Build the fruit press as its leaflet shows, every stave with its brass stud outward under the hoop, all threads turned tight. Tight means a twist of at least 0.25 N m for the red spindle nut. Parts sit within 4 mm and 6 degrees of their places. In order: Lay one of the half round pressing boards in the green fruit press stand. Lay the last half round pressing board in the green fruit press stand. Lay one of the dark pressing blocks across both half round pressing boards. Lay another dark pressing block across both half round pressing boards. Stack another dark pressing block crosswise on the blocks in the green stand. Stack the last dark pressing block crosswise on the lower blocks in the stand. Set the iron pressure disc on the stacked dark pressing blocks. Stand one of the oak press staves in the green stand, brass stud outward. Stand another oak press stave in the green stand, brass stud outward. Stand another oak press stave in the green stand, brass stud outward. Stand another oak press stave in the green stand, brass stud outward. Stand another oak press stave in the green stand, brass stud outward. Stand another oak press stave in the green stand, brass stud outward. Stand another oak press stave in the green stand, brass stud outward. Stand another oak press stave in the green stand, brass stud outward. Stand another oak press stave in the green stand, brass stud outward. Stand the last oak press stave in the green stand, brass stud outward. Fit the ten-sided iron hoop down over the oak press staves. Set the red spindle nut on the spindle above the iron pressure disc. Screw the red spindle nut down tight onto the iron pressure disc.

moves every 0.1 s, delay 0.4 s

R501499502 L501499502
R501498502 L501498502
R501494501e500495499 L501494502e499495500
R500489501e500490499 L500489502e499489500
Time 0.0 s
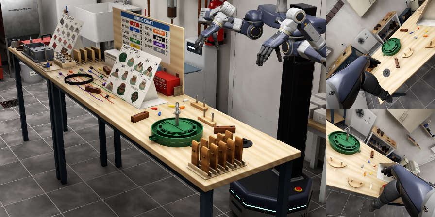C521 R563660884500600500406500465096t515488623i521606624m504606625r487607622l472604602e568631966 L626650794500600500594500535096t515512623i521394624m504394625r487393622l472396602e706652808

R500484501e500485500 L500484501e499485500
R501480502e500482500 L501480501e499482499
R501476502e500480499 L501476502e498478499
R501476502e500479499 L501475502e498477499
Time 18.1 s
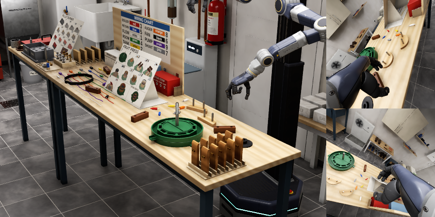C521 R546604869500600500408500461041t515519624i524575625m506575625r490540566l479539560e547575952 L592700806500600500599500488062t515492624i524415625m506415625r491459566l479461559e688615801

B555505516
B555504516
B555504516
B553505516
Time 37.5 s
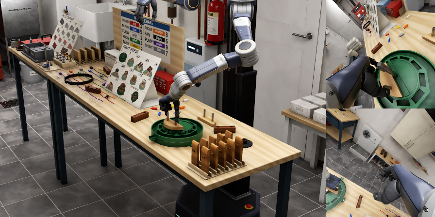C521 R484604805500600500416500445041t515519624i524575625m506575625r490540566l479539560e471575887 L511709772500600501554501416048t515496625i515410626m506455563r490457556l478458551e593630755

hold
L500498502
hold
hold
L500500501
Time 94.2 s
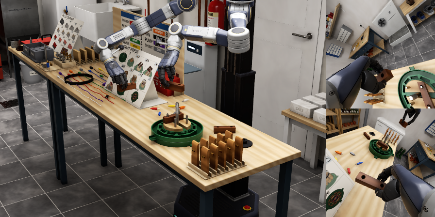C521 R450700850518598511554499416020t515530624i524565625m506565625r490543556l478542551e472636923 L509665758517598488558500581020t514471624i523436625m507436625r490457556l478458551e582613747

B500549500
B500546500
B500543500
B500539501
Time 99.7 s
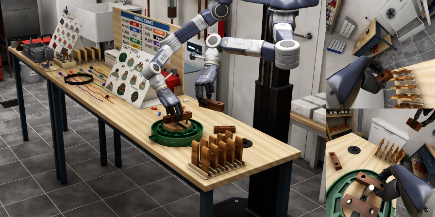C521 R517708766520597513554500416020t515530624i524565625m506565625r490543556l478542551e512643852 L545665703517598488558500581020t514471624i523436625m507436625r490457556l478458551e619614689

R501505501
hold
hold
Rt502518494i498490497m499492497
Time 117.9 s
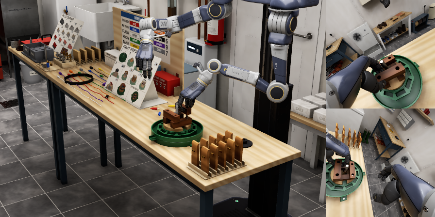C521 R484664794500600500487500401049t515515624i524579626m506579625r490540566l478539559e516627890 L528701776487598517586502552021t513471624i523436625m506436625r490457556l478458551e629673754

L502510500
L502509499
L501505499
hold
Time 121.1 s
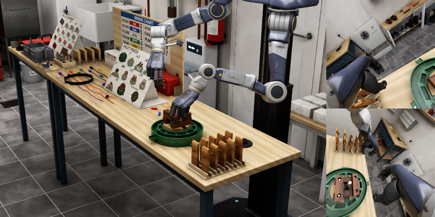C521 R499672774500600500487500401049t515515624i524579626m506579625r490540566l478539559e510629878 L520695724495600507585501553027t515473624i524431625m506431625r490460566l479461559e620668734

R537522470 L520507464498500498500t500499500i500502500m500502500
R540523475 L513509476498500499500t501489497i499507498m500506498r500500498l500500499
R542524480e510515473 L507510488t500501500i500502500m500501500r500500501l500500501
R544523485 L504507497r500500501l500500501
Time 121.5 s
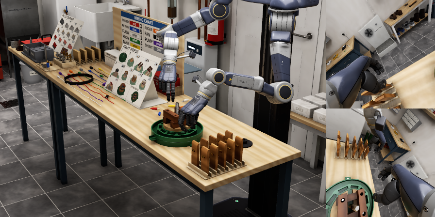C521 R513681757500600500487500401049t515515624i524579626m506579625r490540566l478539559e508635863 L529695703498600502584501554021t515469623i523433625m506434625r490460565l479461559e626667732

R546523490
R547523495 Lt500503501
R548523500 L500499501
R548522504e520519491
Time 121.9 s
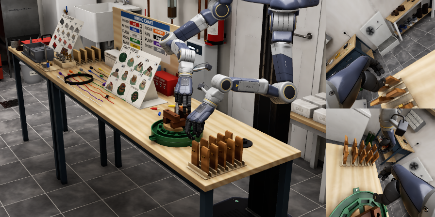C521 R531692746500600501487501401049t515515624i524579626m506579625r490540566l478539559e512642849 L534699694499600501584500554015t515466623i523436625m506437624r490460566l479461559e629667731

R548521507e520518493
R548521510e523518495
R548521511e525518497
R548521512e526517497
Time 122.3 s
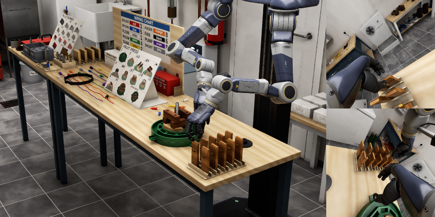C521 R552703744500600500487500401049t515515624i524579626m506579625r490540566l478539559e520651842 L534700694499600500584501554021t515471624i524435625m506435625r490460566l479461560e629667732

R547521512e527516496
R543520510e525514496
R539520509e523511496
R527517507
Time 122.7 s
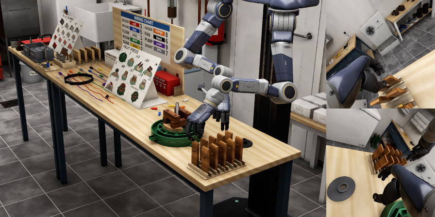C521 R573712748500600500487500401049t515515624i524579626m506579625r490540566l478539559e530660840 L534700694499600500584501554021t515471624i524435625m506435625r490460566l479461560e629667732

R516513505
R507507503
hold
R500500501
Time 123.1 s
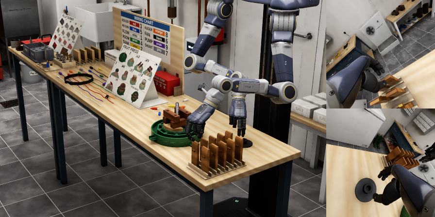C521 R591721752500600500487500401049t515515624i524579626m506579625r490540566l478539559e542666838 L534700694499600500584501554021t515471624i524435625m506435625r490460566l479461560e629667732

hold
hold
hold
R500499502 L501499502
R499499503 L500499503
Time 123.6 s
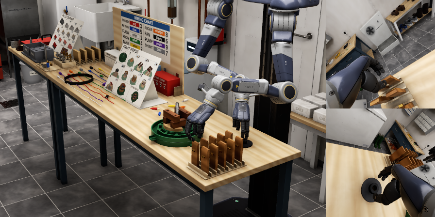C521 R594724752500600500487500401049t515515624i524579626m506579625r490540566l478539559e545667838 L534700694499600500584501554021t515471624i524435625m506435625r490460566l479461560e629667732

hold
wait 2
R501508501
R502516502
R501518502
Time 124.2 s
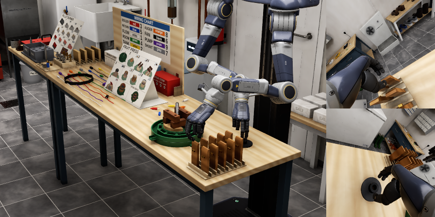C521 R593724753500600500487500401049t515515624i524579626m506579625r490540566l478539559e545667839 L534700694499600500584501554021t515471624i524435625m506435625r490460566l479461560e629667732

R500515502
R501509501
hold
hold
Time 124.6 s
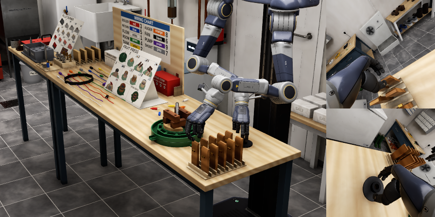C521 R594729753500600500487500401049t515515624i524579626m506579625r490540566l478539559e546668839 L534700694499600500584501554021t515471624i524435625m506435625r490460566l479461560e629667732

R500499501t500505500i500495500m500496500
Rt500512500i500488500m500488500
Rt500512500i500487500m500488500
Rt500501500i499498500m500499500
Rt501506499i499499499m500499499r500500499l500500499
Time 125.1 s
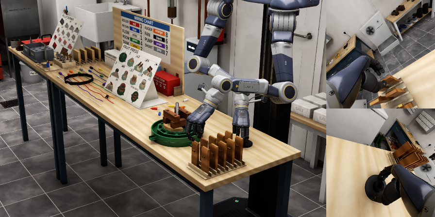C521 R594732753500600500487500401049t515515624i524579626m506579625r490540566l478539559e547668839 L534700694499600500584501554021t515471624i524435625m506435625r490460566l479461560e629667732

Rt501514497i499495498m500495498r500500497l501500497
Rt502519495i499492498m500492497
Ri499492498r500500497l501501497
Rt502518495i499489497m500491497r500500497
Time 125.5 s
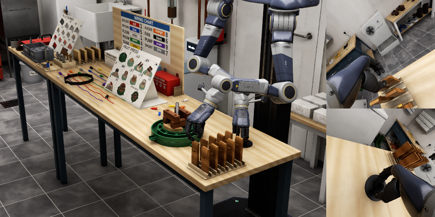C521 R594732753500600500487500401032t515523624i524569626m506570625r490540566l478539559e547668839 L534700694499600500584501554021t515471624i524435625m506435625r490460566l479461560e629667732

Rl501501498
Rr500500497l500500498
Rt501518495l500500498
Rr500501497l500500498
R500498501
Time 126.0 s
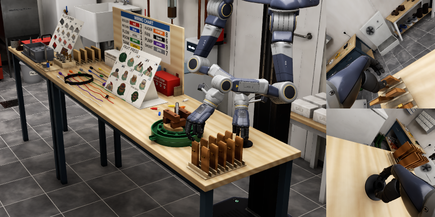C521 R594732753500600500487500401027t515526624i524568625m507569625r490540561l479540555e547668839 L534700694499600500584501554021t515471624i524435625m506435625r490460566l479461560e629667732

R500491501
R500481501r500501499l500501499e493497498
R499468502e490496497
R496458502e489495498
R486455505t502518495r499501499l500501499e484493503
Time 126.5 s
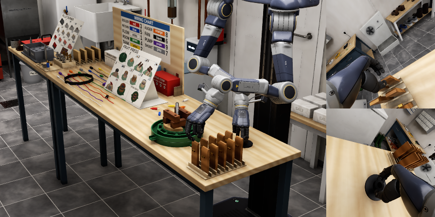C521 R594732753500600500487500401027t515526624i524568625m507568625r490541558l479540552e547668839 L534700694499600500584501554021t515471624i524435625m506435625r490460566l479461560e629667732

R475457509e478490508
R465463512e473487513
R460469514e470484517
R457473515e469482521
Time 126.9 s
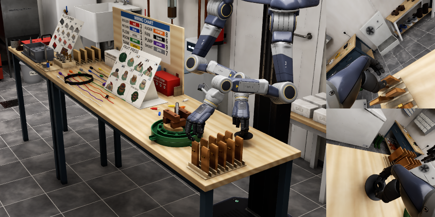C521 R593719753500600500487500401027t515526624i524568625m507568625r490542557l478541551e543667839 L534700694499600500584501554021t515471624i524435625m506435625r490460566l479461560e629667732

R456476515e470479524
R455478515e472477526
R454479515e474475528
R454480516e477473529
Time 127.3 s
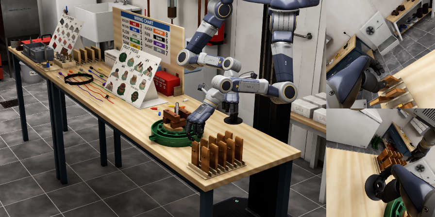C521 R579703758500600500487500401027t515526624i524568625m507568625r490542556l478542551e532661845 L534700694499600500584501554021t515471624i524435625m506435625r490460566l479461560e629667732

R454480515e480472529 L501499501
R454480515e483471528
R454481515e486470528
R454481515e489469527
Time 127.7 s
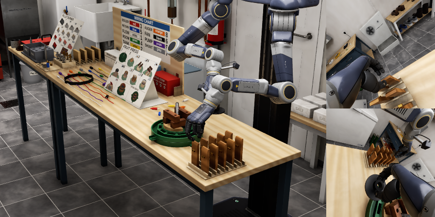C521 R559694764500600500487500401027t515526624i524568625m507568625r490542556l478542551e520651857 L534700694499600500584501554021t515471624i524435625m506435625r490460566l479461560e629667732

R455483515e492471525
R459494514e496477521
R466505511
R481511506
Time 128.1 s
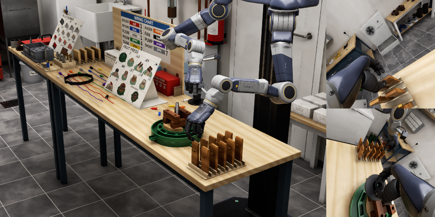C521 R538685770500600500488500401027t515526624i524568625m507568625r490542556l478542551e512639870 L534700694499600500584501554021t515471624i524435625m506435625r490460566l479461560e629667732

R495513502
R501508501
hold
hold
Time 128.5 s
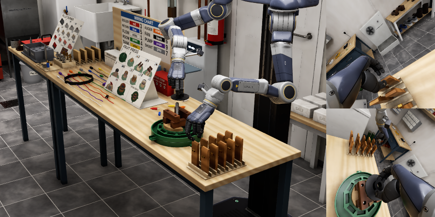C521 R519683776500600500487500401027t515526624i524568625m507568625r490542556l478542551e511629880 L534700694499600500584501554021t515471624i524435625m506435625r490460566l479461560e629667732

hold
R501502500500500501500
R502505500500500502500
R502509500
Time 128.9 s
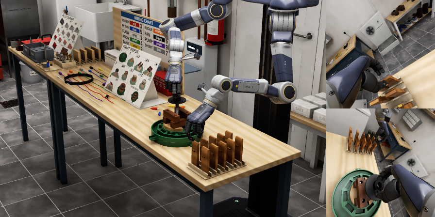C521 R518687777500600500487500401027t515526624i524568625m507568625r490542556l478542551e512630881 L534700694499600500584501554021t515471624i524435625m506435625r490460566l479461560e629667732

R501512500
R501513501t503519495r500501499
R501513501
R502512501
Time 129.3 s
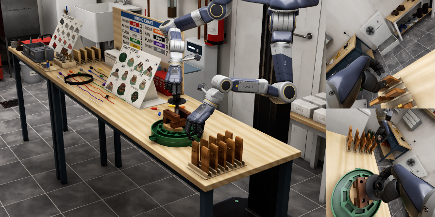C521 R518688777499600500487500401027t515526624i524568625m507568625r490542556l478542551e512631880 L534700694499600500584501554021t515471624i524435625m506435625r490460566l479461560e629667732

R501511501
R501510501
R501508500
R501504500
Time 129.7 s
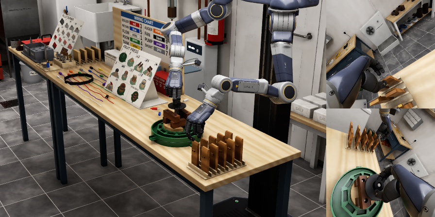C521 R518695777499600500487500401027t516526624i524568625m507568625r490543556l478542551e514635880 L534700694499600500584501554021t515471624i524435625m506435625r490460566l479461560e629667732

hold
hold
hold
hold
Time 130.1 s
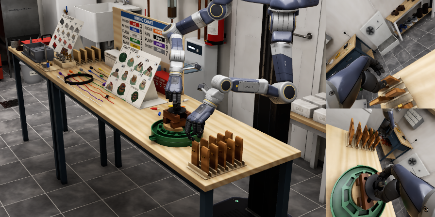C521 R518700777498600500487500401027t516526624i524568625m507568625r490543556l478542551e515637880 L534700694499600500584501554021t515471624i524435625m506435625r490460566l479461560e629667732

R501500501t501510498i499495499m500496499
Rt500501500i500499500m500499500
Rt500499500i500502500m500501500
Rt500498500i500503500m500503500
Rt500497500i500504500m500504500
Rt500494500i500505500m500506500r500499502l500499501
R501499500m500504500r501496503l501498505
Rr500498506l500499504
Rt499499500r500499504l501498504
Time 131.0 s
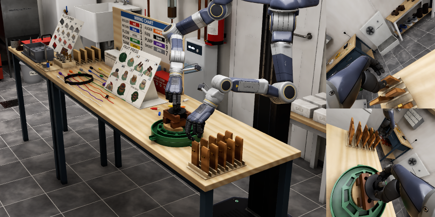C521 R518700777498600500487500401032t516524624i524570625m507570625r490543556l478542551e516637880 L534700694499600500584501554021t515471624i524435625m506435625r490460566l479461560e629667732

Rr500500503l501499504
R501495501r500500502l501499504
R501488501r500500502
R501477501r500500502e492487499
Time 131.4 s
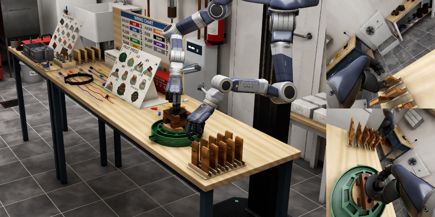C521 R518700777498600500487500401042t516518624i524575625m507575625r490540559l478540554e516637880 L534700694499600500584501554021t515471624i524435625m506435625r490460566l479461560e629667732

R500465501r500500502
R497458502500501500500r500500502
R491455505500503500500
R484454509500505500500m500501500
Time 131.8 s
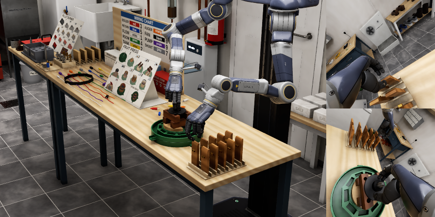C521 R518698777498600500487500401042t515518624i524575625m507575625r490540563l479539559e515636880 L534700694499600500584501554021t515471624i524435625m506435625r490460566l479461560e629667732

R480456512501507499500e493472509
R477458513501507499500e495472510
R475459514500508500500e498475511
R474459514500508500500t500499500i500501500
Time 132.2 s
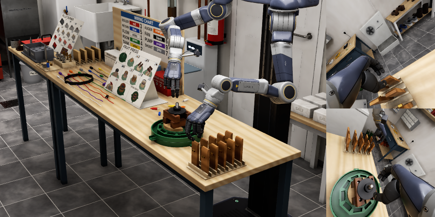C521 R515680778498600500485500401042t515518624i524575625m507575625r490540565l479539559e511628882 L534700694499600500584501554021t515471624i524435625m506435625r490460566l479461560e629667732

R475459514500508500500
R474459514500508500500
R475459514500507499500e500477505
R476461513500507499500e500477505
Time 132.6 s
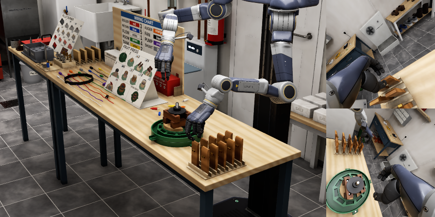C521 R505661783499600501474500403043t515518624i524575625m507576625r490540566l479539559e509616887 L534700694499600500584501554021t515471624i524435625m506435625r490460566l479461560e629667732

R478465512500507500500e500482503
R483472510500506500500e500485501
R489480507500504500500
R494489504
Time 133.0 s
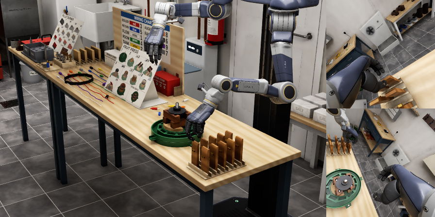C521 R493643789500600500463500407044t515517624i524576625m507576625r490540566l479539559e510606890 L534700694499600500584501554021t515471624i524435625m506435625r490460566l479461560e629667732

hold
R501499500
hold
hold
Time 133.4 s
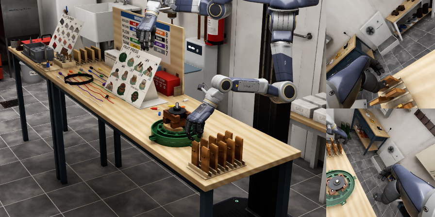C521 R485630794500600500455500411044t515517624i524576625m507576625r490540566l479539559e510599892 L534699694499600500584501554021t515471624i524435625m506435625r490460566l479461560e629667732

hold
hold
R502500500
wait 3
Le501497490
L501499500e506492480
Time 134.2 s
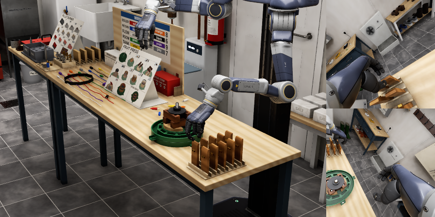C521 R485630794500600500455500411044t515517624i524576625m507576625r490540566l479539559e510599892 L534700694499600500584501554021t515471624i524435625m506435625r490460566l479461560e629667732

Le509487474
Le509483471
Le508480470
Le507477469
Le505474469
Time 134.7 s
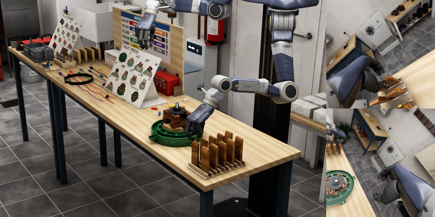C521 R485630794500600500455500411044t515517624i524576625m507576625r490540566l479539559e510599892 L534700694499600500584501554021t515471624i524435625m506435625r490460566l479461560e631666728

Le502472470
Le500469471
L501499500500500500500e497467472
Le495466474
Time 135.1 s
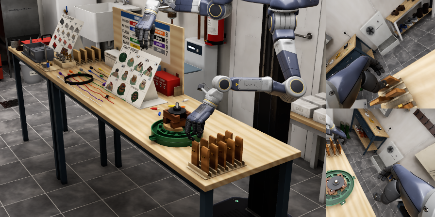C521 R485630794500600500455500411044t515517624i524576625m507576625r490540566l479539559e510599892 L534699694499600500584501554021t515471624i524435625m506435625r490460566l479461560e635657715

Le492465476
Le490464479
L502499500e491473486
Le495488494
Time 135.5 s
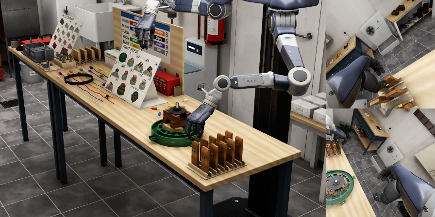C521 R485630794500600500455500411044t515517624i524576625m507576625r490540566l479539559e510599892 L534700694499600500584501554021t515471624i524435625m506435625r490460566l479461560e636644703

hold
hold
hold
L501508501
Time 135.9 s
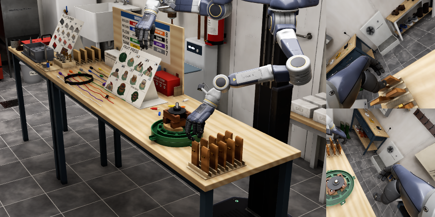C521 R485630794500600500455500411044t515517624i524576625m507576625r490540566l479539559e510599892 L534700694499600500584501554021t515471624i524435625m506435625r490460566l479461560e633630694

R501499500 L501515500500499499500
L500517500
L500515501
L501508501
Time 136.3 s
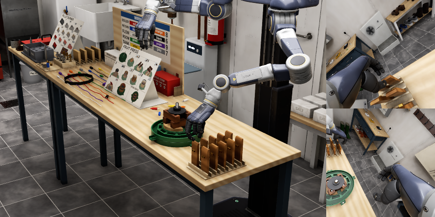C521 R485630794500600500455500411044t515517624i524576625m507576625r490540566l479539559e510599892 L534700694499600500584501554021t515471624i524435625m506435625r490460566l479461560e633629694

hold
hold
Lt500495500i500504500m500504500
L501500501i500505500m500505500
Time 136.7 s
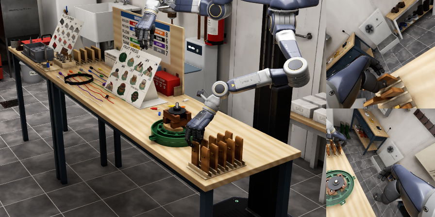C521 R485630794500600500455500411044t515517624i524576625m507576625r490540566l479539559e510599891 L534707694500600500584499554021t515471624i524435625m506435625r490460566l479461560e631633696

Lt500495500i500505500m500505500
Lt500495500i500505500m500505500
Lt500495500i500505500m500505500
Lt500499500i500502500m500501500
Lt501491497i499503498m500503498r500500499l500500499
